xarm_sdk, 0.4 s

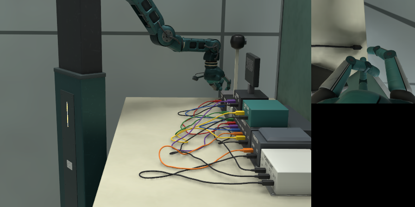R 617 -58 47, 64 10 -77, 76 12 64, 30, tips 0 29 107, 18 10 152, -18 10 152. Base. Camera -916 -1564 480, 58 78 -23, 80 -60 1
arm.set_servo_cartesian([617.4, -58.0, 46.8, 140.0, 0.0, 98.8])
arm.set_gripper_position(173)
arm.move_thumb(0.0, 29.4, 106.5)
arm.move_index(17.6, 10.2, 152.4)
arm.move_middle(-17.5, 10.1, 152.2)
base.move(0.0, 0.0, 0.0)

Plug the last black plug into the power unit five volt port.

arm.set_servo_cartesian([616.7, -62.9, 35.3, 140.0, 0.0, 99.2])
arm.set_gripper_position(171)
arm.move_thumb(0.0, 29.3, 106.6)
arm.move_index(17.5, 10.1, 152.4)
arm.move_middle(-16.7, 9.9, 151.6)
